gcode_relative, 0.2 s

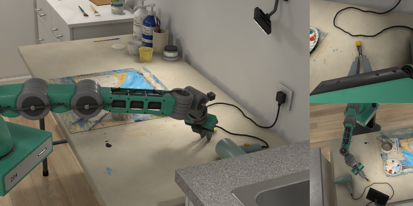R 650 497 19, 8 57 -82, 99 -14 0, 14. Camera 1043 -1146 994, -31 84 -45, 93 36 4

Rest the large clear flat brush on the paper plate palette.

G91 G1 X-8.6 Y6.5 Z24.8 A0.0 B0.0 C0.0 S10.4
